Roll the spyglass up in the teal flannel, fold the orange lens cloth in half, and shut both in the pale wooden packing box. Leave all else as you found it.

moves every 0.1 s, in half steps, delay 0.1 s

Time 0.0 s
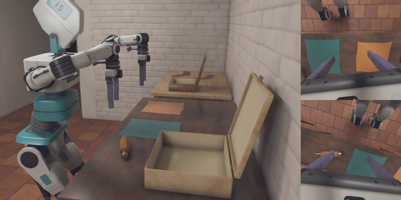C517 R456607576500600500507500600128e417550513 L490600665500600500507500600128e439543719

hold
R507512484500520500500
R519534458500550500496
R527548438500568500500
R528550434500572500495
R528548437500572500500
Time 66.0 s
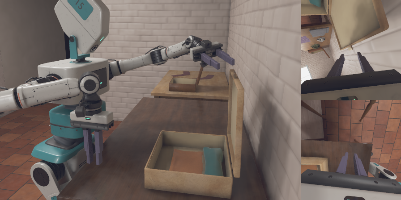C517 R454620454500600500405500530022e381566441 L571547504530522407594479526051e513554629

L521518456498498501476
L518516459498498501500
L516514463
L510508478
L503504495
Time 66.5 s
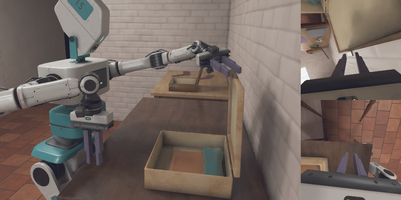C517 R455620454500600500405500530022e381566441 L576552492530522407594480526027e513558614

hold
hold
hold
L488502502500502497500
L475502505500504494500
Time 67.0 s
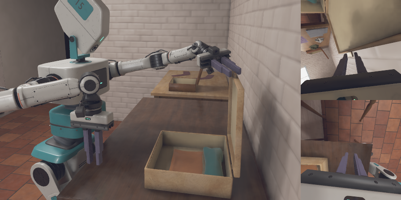C517 R455620454500600500405500530022e381566441 L576552492531522407594480526027e513558613

L458504509498508488500
L442506512499512483500
L426514515499516477500
L413518518499520474500
L407526520500522472500
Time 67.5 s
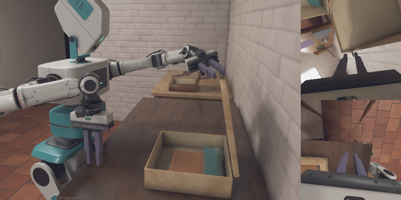C517 R455620454500600500405500530022e381566441 L561554495524517404592465517027e514559625

L409532519501520470500
L412540516502520472500
L415544517504520471500
L418550517507518471500
L420556517507518471500
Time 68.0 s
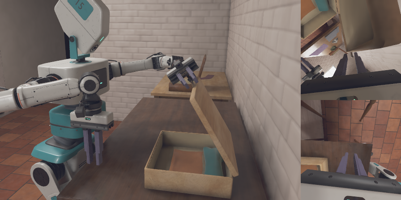C517 R455620454500600500405500530022e381566441 L537565501511514402580441500027e515564639

L425560516507518471500
L431566514508516469500
L432570513508514469500e499514514
L435574513510514471500e502538509
L445580512511512470500
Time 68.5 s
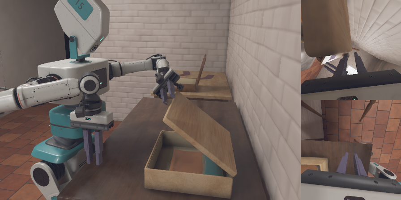C517 R454620454500600500405500530022e381566441 L517583505501520402559421484027e514566646

L449582511513512468500
L454586510513510468500
L460586508513508468500e499550493
L468584506511506470500e499542493
L474578506511506473500e498538491
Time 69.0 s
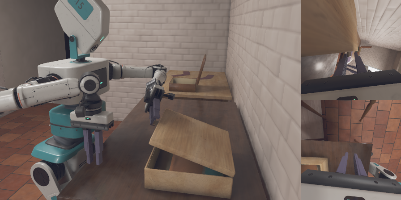C517 R455620454500600500405500530022e381566441 L504606508500532405531410470027e514581646

L481568505510504478500
L490556503509502482500
L493544501506502485500
L496534501505502488500e495530497
L496524501504502492500
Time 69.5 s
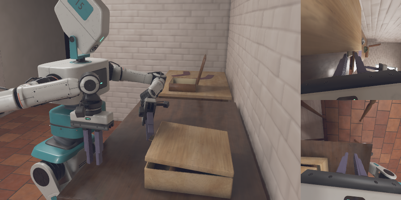C517 R455620454500600500405500530022e381566441 L500622509504539408513408462027e513591644

L498518501503500495500
L500512500
L500508500502500499500
L498508501502500496500
L498508501
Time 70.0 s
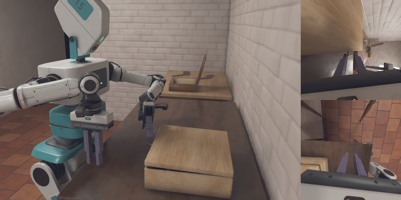C517 R455620454500600500405500530022e381566441 L500626509505541409509409460027e512595644

L499506498502500499500
L499506498500500497500
L500508500500500497500
L500508500502500499500
L500506500502500499500
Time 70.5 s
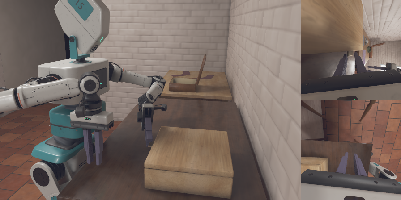C517 R455620454500600500405500530022e381566441 L500628509506541409506409459027e512597644

L500506500500500497500
hold
L500502500
hold
hold
L479498510500500500505
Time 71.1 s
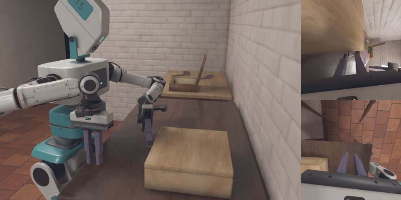C517 R455620454500600500405500530022e381566441 L500630509507542409505409459027e512598643

L461492522500500500515e488526513
L459480529e490516522
L466464534502500499529e498494525
L474448537e503472526
L478434542500500500514e504458530
